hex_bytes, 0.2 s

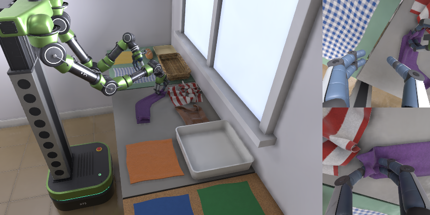R -11 956 1462, -4 100 -5, -68 -6 -73, 18, tips 0 -21 146, 12 14 146, -12 14 146. L -157 822 1551, 9 99 7, 62 0 -78, 48, tips 0 33 145, 12 -32 146, -12 -32 147. Base. Camera 975, 0 60 80, 100 1 0

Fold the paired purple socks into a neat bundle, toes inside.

8028207FE800800800EC080082A8068007C48008007C48018008008008008008009E0800800800800800800800800800800800800
